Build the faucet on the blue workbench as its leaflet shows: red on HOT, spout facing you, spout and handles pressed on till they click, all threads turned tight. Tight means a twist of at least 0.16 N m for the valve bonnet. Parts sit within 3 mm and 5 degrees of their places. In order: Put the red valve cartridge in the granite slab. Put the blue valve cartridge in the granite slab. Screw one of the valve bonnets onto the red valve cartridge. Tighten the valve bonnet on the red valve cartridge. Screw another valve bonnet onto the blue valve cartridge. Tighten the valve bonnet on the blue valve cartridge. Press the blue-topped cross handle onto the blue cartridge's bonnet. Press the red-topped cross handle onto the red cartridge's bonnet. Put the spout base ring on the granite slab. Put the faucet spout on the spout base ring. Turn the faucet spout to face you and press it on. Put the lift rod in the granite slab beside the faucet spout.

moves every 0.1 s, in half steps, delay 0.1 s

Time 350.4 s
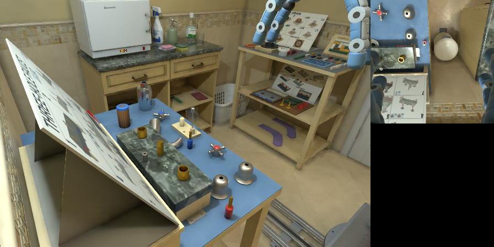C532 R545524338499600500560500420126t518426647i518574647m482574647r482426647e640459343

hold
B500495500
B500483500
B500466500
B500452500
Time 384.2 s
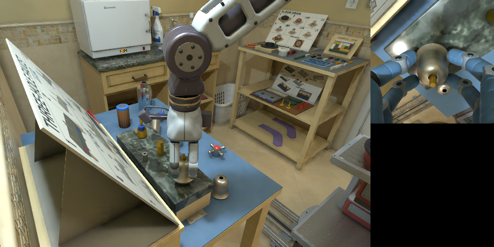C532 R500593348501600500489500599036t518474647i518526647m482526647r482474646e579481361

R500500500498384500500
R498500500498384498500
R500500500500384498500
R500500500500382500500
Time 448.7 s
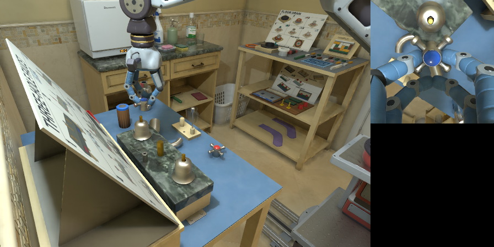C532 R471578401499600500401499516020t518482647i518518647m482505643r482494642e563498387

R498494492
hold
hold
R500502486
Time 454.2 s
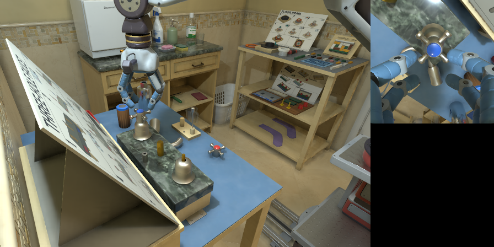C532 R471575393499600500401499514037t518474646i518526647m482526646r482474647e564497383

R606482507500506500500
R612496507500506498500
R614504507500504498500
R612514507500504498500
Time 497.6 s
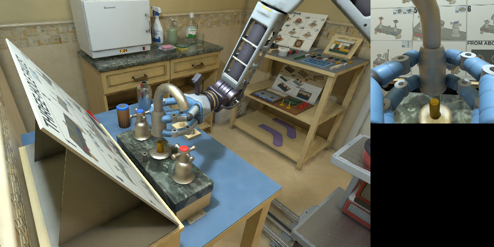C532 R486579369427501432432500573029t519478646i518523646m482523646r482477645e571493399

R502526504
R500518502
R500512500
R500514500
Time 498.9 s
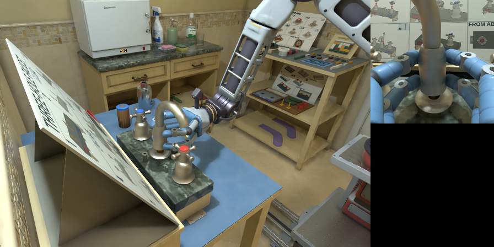C532 R486589369427501432432500573029t519478646i518523646m482523646r482477645e565501401

hold
R502504500
hold
hold
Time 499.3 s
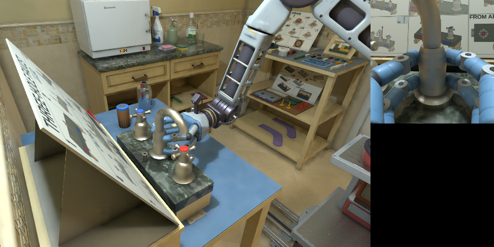C532 R486592369427501432432500573029t519478646i518523646m482523646r482477645e563503402

R500500500t500519492i500472488m500472488r500526489
Rt500507498i500490497m500490497r500509497
Rt500499500i500500501m500500501r500500501
Ri500501500m500501500r500499500
hold
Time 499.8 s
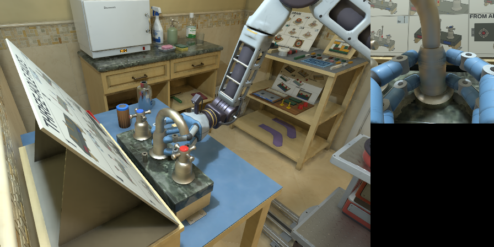C532 R486593369427501432432500573033t518476646i518524647m482525647r482476646e563504402

Rt500500499i500500499m500500499r500500499
Rt500498500i500503500m500502500r500498500
Rt500495500i500506500m500505500r500494500
Rt500494500
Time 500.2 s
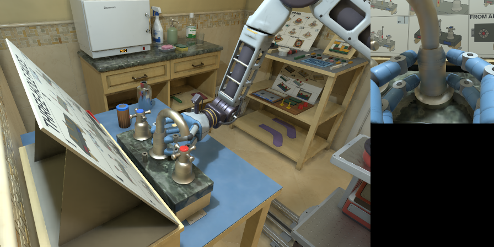C532 R486592369427501432432500573037t518474646i518526646m482527646r482474646e563504402

Rt500496500
R502500502r500499500
R512494514r500499501
R525486529502500498500
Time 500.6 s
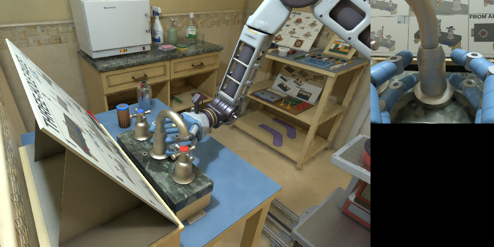C532 R486592370427501432432500573046t518469646i518531646m482531646r482469646e563504402

R527468547508500492500
R522450553516500484500
R507444544527498471500
R495450528537498461500
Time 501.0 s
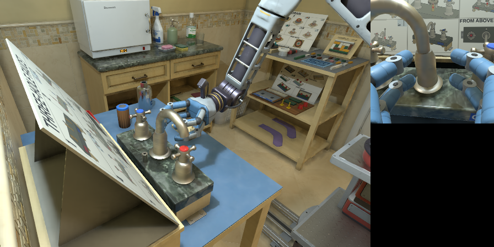C532 R491585379427512432432500573046t518469646i518531646m482531646r482469647e572495406

R487454518543500455500
R484458512543500453500
R482464509543504453500
R482468505541508455500
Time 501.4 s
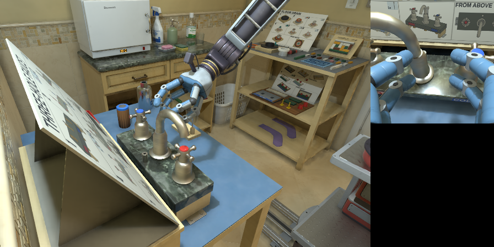C532 R489577383438552441431501572046t518469646i518531646m482531646r482469647e587478397

R484470502537514457500
R484474500535518459500
R486478498531524461500
R486480496527528463500
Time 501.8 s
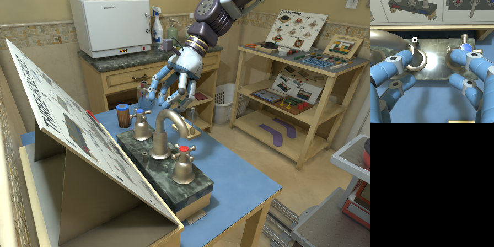C532 R486572384453581464439500579046t518469646i518531646m482531646r482469647e593472388

R486482496525532461500
R486484494523536459500
R486486494519542459500
R486486496515548462500
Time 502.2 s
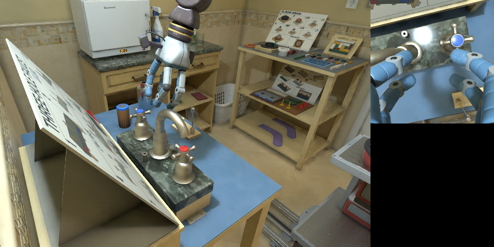C532 R483569383472595487459501591046t518469646i518531646m482531646r482469647e589473381

R486488494511550464500
R486490492507552468500
R488492492503556474500
R490492492501558482500
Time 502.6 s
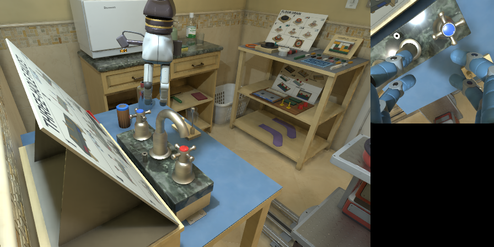C532 R481566382493600499494500600046t518469646i518531646m482531646r482469647e578481377

R492494490500560490500
R494496486500560496500
R498500486500560498500
R500502484500560500500
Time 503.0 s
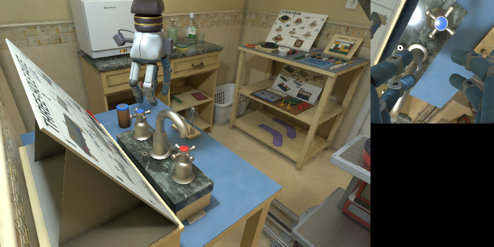C532 R480565380500600500536500593046t518469646i518531646m482531646r482469647e573486376

R503510478500558500500
R511522464500552502500
R523538451500538500500
R536550441500520500500
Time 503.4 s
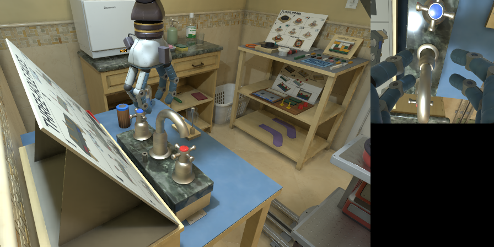C532 R481568374500600500569500572046t518469646i518531646m482531646r482469647e573486374

R538558447
R529552463
R516538484
R508520494
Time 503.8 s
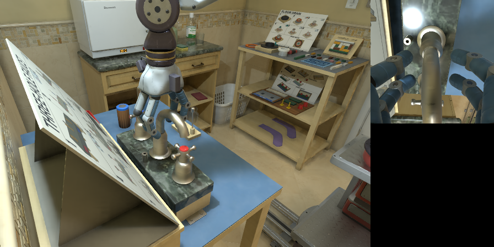C532 R488579365500600500573500568046t518469646i518531646m482531646r482469647e576483369

hold
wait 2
Rt500502501i500498501m500498501r500503500
Rt500504501i500496501m500496501r500505500
Rt500504500i500495500m500495500r500505500
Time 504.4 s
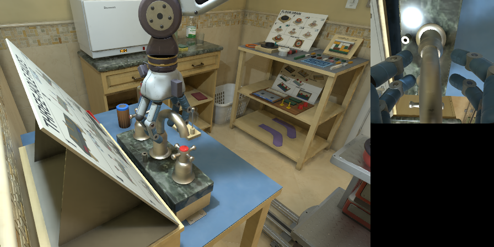C532 R488580364500600500573500569046t518469646i518531646m482531646r482469647e576483369

Rt500506500i500494500m500494500r500505500
Rt500506500i500494500m500494500r500505500
Rt500505500i500495500m500495500r500505500
Rt500505500i500494500m500494500r500505500
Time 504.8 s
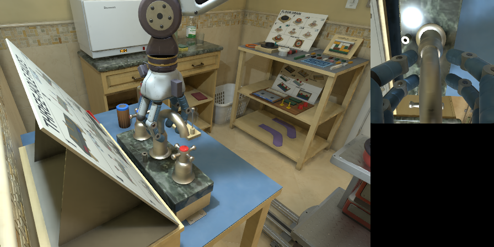C532 R488580364500600500573500569032t519476647i518524647m482524647r482476647e576483369

Rt500505500i500494500m500494500r500505500
Rt500505500i500494500m500494500r500505500
Rt500501500i500494500m500494500r500505500
Ri500499500m500494500r500505500
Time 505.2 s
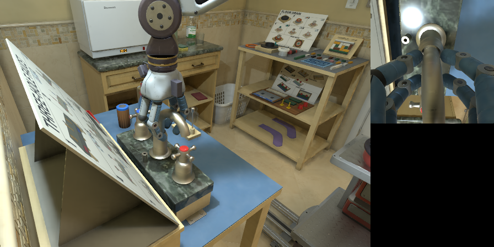C532 R488580364500600500573500569020t519482647i518518647m482517647r482481647e576483369

Rm500494500r500505500
Rm500494500r500505500
Rm500494500r500505500
Rm500494500r500505500
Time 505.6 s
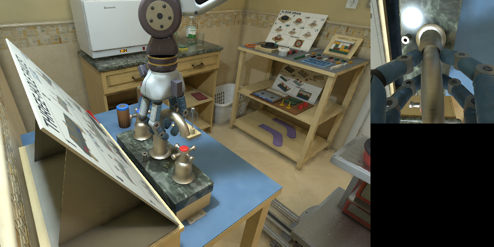C532 R488580364500600500573500569020t519481647i518517647m482510647r482487647e576483369

Rr500505500
Rr500505500
Rt500513495i500482493m500483491r500516492
Rt500526487i500464480m500466476r500532478
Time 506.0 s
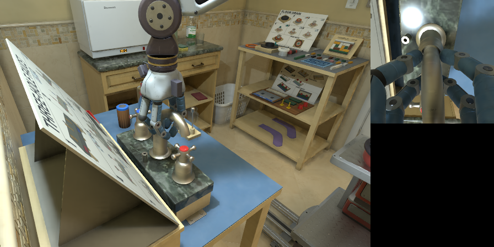C532 R488580364500600500573500569020t519481647i518517647m482506648r482492647e576483369

Rt500535479i500453465m500455460r500544462
R500498500500492500500m500456461
R502498502500478500500r500542464
R502498504500462500500
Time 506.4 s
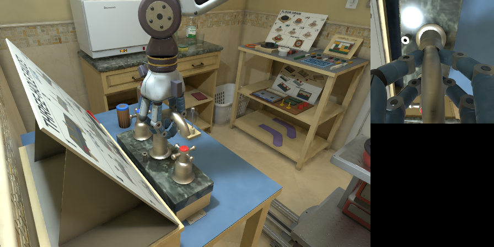C532 R488581365500600500572500570014t519484646i518514646m482504646r482495645e576483369

R502498508500450500500
R502498508498442500500
R504498510498436500500
R502498510500432500500
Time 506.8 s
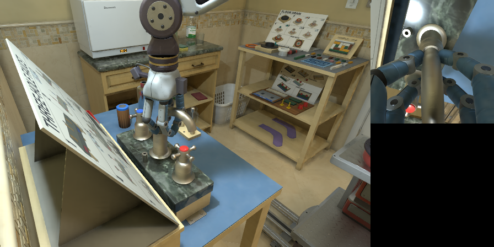C532 R489581366501600500545500589014t519485646i518514646m482504646r482495645e576483370

R500498510500428502500
R498498510500428502500
R498498512498430500500
R496498510498432500500
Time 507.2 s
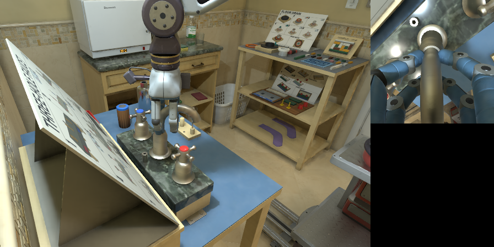C532 R489581368500600500496500600014t519485646i518514646m482504646r482495645e577482371

R496498508498436500500
R496498506500444500500
R496498504500452500500
R496498502500464500500
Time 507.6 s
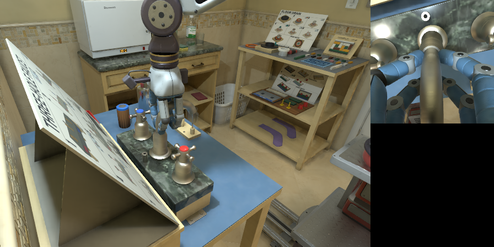C532 R489581370500600500453500588014t519485646i518514646m482504646r482495645e576483371

hold
R500498500
R500498500498500500500
R500498500
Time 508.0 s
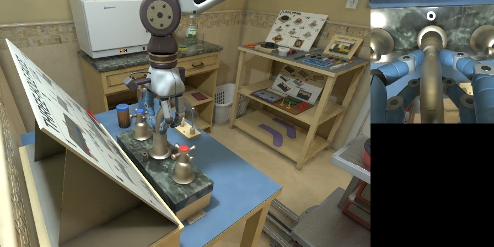C532 R488581370500600501440500580014t519485646i518514646m482504646r482495645e576483372

hold
hold
hold
R502504500
R502512500
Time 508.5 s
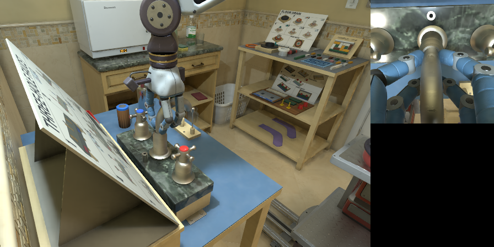C532 R488581371500600500440500580014t519485646i518514646m482504646r482495645e576483372

R502518500
R502526498
R502528498
R502528498
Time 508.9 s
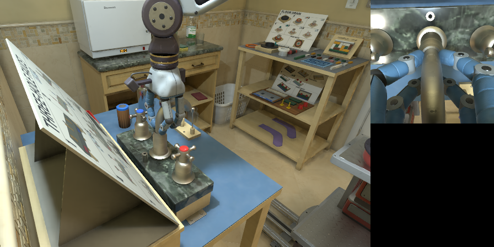C532 R488582371498600500440499580014t519485645i518514645m482504646r482495645e576483372

R502522498
R502514498
R502506498
R502496500
R502492500
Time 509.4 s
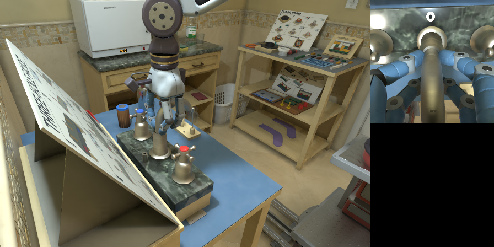C532 R488581371499600500440499580014t519485645i518514645m482504646r482495645e576483372

hold
hold
Rt500520491i500471485m500472482r500527483
Rt500502499i500497499m500497499r500503499
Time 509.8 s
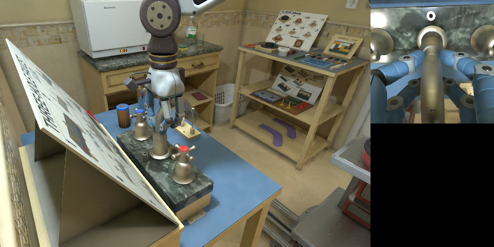C532 R488581371500600500440500580014t519485645i518515646m482504646r482495645e576483372

Rt500499500i500500501m500501500r500499500
Ri500500499
Rt500500499i500499499
Rt500499500i500499499m500500499r500500499
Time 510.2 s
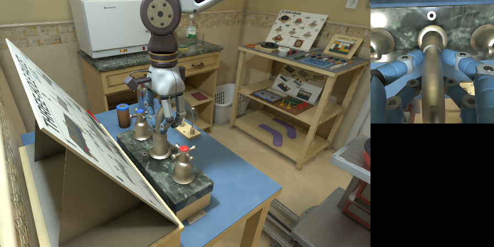C532 R488580370500600500440500580019t519483646i518518647m482506647r482492646e576483372

Rt500496500i500502499m500503499r500497499
Rt500490500i500507499m500511500r500489500
Rt500489501i500511500m500517501r500483501
Rt500493501i500508501m500516501
Rt500498501i500503501
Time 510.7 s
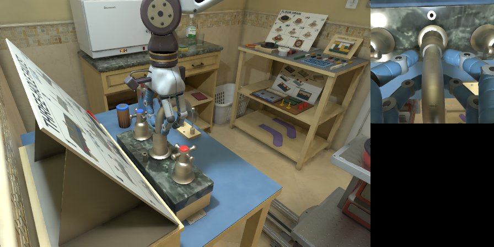C532 R488580370500600500440500580034t519474646i518524646m482516646r482483646e576483372

Rt500501500i500499500
R500488500t500502500r500498500
R500462500t500502500i500499500
R500432500
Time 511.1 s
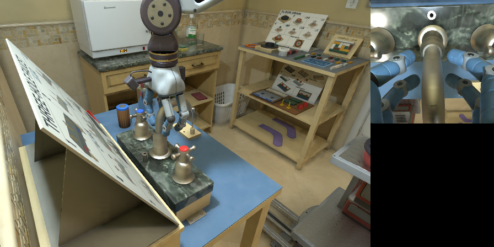C532 R488580371500600500440500580038t519472647i518526646m482526647r482475646e576483372

R498408500
R500396502500494500500
R502392504500486500500
R509410524500476500500
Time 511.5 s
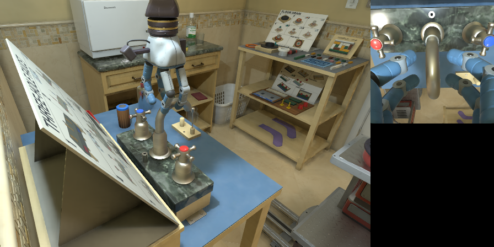C532 R488562371500600500438500579037t519474647i518526647m482526647r482474646e581479372

R522448561500468500500
R531480593500466498500
R537494605500464498500
R537500605500464500500
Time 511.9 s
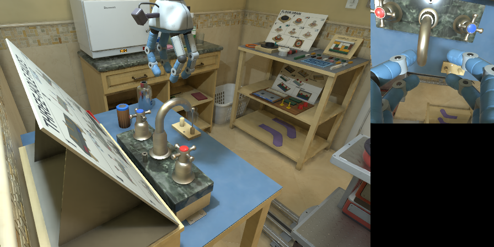C532 R492550382500600500424500565037t519474647i518526647m482526647r482474646e586475376

R537500605500466500500
R537502605500466500500
R537502607500466500500
R535516597502464500500
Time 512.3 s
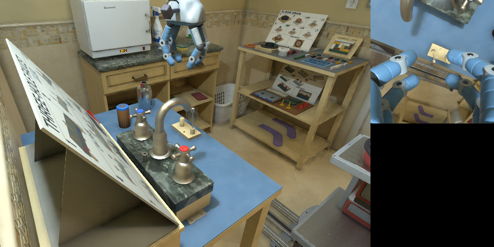C532 R500550403500600499410500544037t519474647i518526647m482526647r482474646e591472385

R526544579502460498500
R520572553500460498500
R509596526500462500500
R504606506500466500500
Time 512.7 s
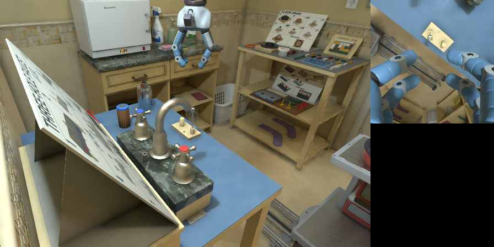C532 R505558420500600499402500518037t519474647i518526647m482526647r482474646e592473391

R500606498502468500500
R500592500500472500500
R500572498500476500500
R500548500500484500500
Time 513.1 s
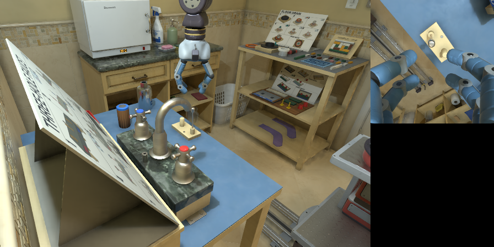C532 R506579421500600500400500494037t519474647i518526647m482526647r482474646e587477394

R500522498
hold
hold
hold
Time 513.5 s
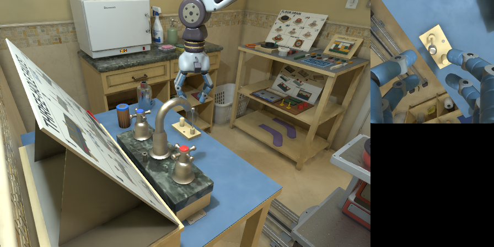C532 R506585421500600500401500487037t519474647i518526647m482526647r482474646e585479394

R498518504
R498534506
R500542504
R502534502
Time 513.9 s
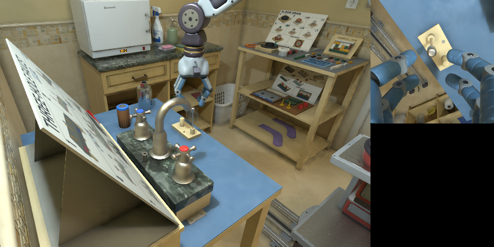C532 R505590422501600500401501488037t519474647i518526647m482526647r482474646e583480395

R500524500
hold
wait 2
Rt500503500i500497500m500496500r500503500
Rt500505500i500495500m500495500r500505500
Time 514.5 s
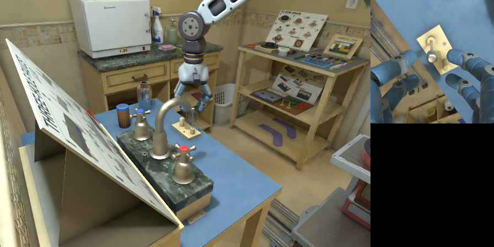C532 R506594422500600500401500488037t519474647i518526647m482526647r482474646e581482396

Rt500505500i500495500m500495500
Rt500505500i500495500m500495500r500505500
Rt500505500i500495500m500495500r500505500
Rt500505500i500495500m500495500
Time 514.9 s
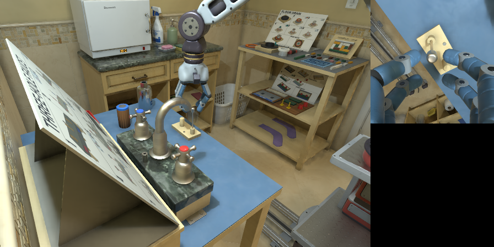C532 R506594422500600500401500488025t519480647i518521647m482520647r482479646e581481396

Rt500505500i500495500m500494500r500505500
Rt500505500i500495500m500494500r500505500
Rt500505500i500495500m500494500r500505500
Rt500505500i500495500m500494500r500505500
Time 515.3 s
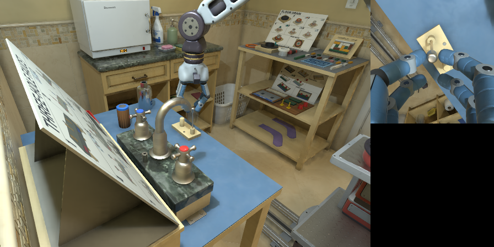C532 R506594422500600500401500488013t519486647i518515647m482514647r482485646e581481396

Rt499500500i500499500m500494500r500505500
Ri500500499m500494499r500505500
Rt500499499r500505500
Rm500497500r500505500
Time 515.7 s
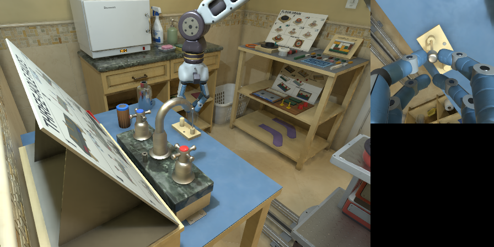C532 R506594422500600500401500488011t518487647i518514647m482507647r482490647e581481396

Rt500504499i500496499m500497499r500503499
Rt500509497i500488496m500489495r500510495
Rt500513495i500481492m500482490r500517491
Rt500513494i500480491m500481489r500518490
